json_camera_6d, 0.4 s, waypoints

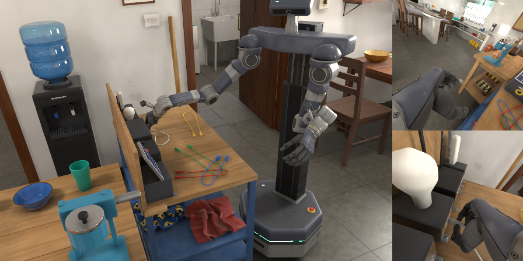R -278 -9 1728, -34 88 33, -30 -43 85, 0, tips 18 36 106, 19 56 106, 6 45 63, -10 42 56, -22 42 51. L 355 92 1220, -79 53 32, 4 -47 88, 60, tips 15 -9 125, 21 -84 126, 4 -85 125, -12 -85 122, -28 -87 109. Base. Camera 815, -6 -88 -46
{"right": {"position": [-0.278, -0.009, 1.728], "rotation": [-0.894, -0.191, -0.405, -0.296, -0.427, 0.854], "gripper": 0.000, "thumb": [0.018, 0.036, 0.106], "index": [0.019, 0.056, 0.106], "middle": [0.006, 0.045, 0.063], "ring": [-0.010, 0.042, 0.056], "little": [-0.022, 0.042, 0.051]}, "left": {"position": [0.355, 0.092, 1.220], "rotation": [-0.618, -0.706, -0.345, 0.040, -0.466, 0.884], "gripper": 0.060, "thumb": [0.015, -0.009, 0.125], "index": [0.021, -0.084, 0.126], "middle": [0.004, -0.085, 0.125], "ring": [-0.012, -0.085, 0.122], "little": [-0.028, -0.087, 0.109]}, "base": [0.000, 0.000, 0.000]}

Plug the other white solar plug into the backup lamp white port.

{"right": {"position": [-0.288, -0.008, 1.722], "rotation": [-0.889, -0.189, -0.416, -0.308, -0.425, 0.851], "gripper": 0.000, "thumb": [0.021, 0.057, 0.091], "index": [0.024, 0.035, 0.091], "middle": [0.006, 0.044, 0.064], "ring": [-0.010, 0.041, 0.058], "little": [-0.021, 0.041, 0.052]}, "left": {"position": [0.355, 0.092, 1.220], "rotation": [-0.619, -0.706, -0.345, 0.040, -0.467, 0.883], "gripper": 0.060, "thumb": [0.015, -0.009, 0.125], "index": [0.021, -0.085, 0.126], "middle": [0.004, -0.084, 0.125], "ring": [-0.012, -0.086, 0.122], "little": [-0.027, -0.086, 0.109]}, "base": [0.000, 0.000, 0.000]}
